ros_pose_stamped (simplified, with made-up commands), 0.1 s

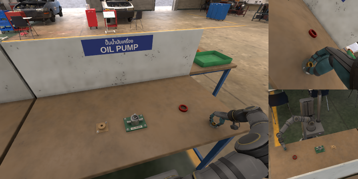R 331 -452 818, 0 0 -100, 98 17 0, 17, tips 13 24 104, 20 54 105, 5 53 106. Base. Camera 22 136 1434, 76 -20 -62, -25 -97 0
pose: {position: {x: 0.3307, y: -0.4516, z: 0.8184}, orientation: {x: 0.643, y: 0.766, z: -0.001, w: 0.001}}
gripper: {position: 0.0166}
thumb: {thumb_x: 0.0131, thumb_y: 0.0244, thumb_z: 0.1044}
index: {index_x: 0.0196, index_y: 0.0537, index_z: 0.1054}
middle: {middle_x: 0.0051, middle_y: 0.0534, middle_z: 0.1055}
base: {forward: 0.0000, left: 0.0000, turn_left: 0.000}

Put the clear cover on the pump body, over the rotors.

pose: {position: {x: 0.3307, y: -0.4516, z: 0.8183}, orientation: {x: 0.643, y: 0.766, z: -0.001, w: 0.001}}
gripper: {position: 0.0017}
thumb: {thumb_x: 0.0131, thumb_y: 0.0303, thumb_z: 0.1034}
index: {index_x: 0.0196, index_y: 0.0507, index_z: 0.1044}
middle: {middle_x: 0.0052, middle_y: 0.0485, middle_z: 0.1036}
